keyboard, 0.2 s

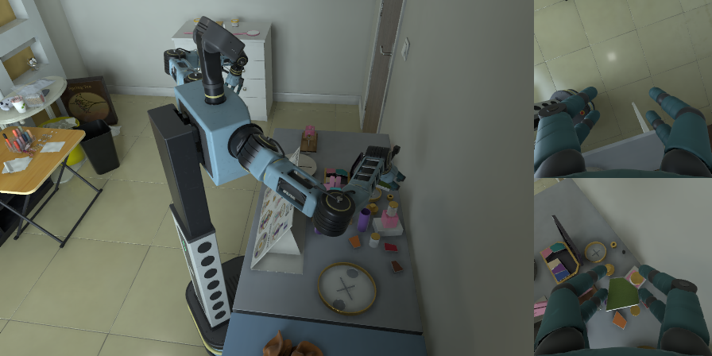R 405 885 974, 40 82 42, 72 1 -70, 40, tips 19 -28 131, 19 28 131, -19 29 131, -19 -29 131. L -216 903 1664, -29 94 15, 47 1 88, 67, tips 19 42 131, 19 -42 131, -19 -41 131, -19 42 131. Base. Camera 1926, -2 66 75, 100 3 0

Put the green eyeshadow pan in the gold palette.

R> f3 w45 e8 x1 middle 0 -1 0 L> x1
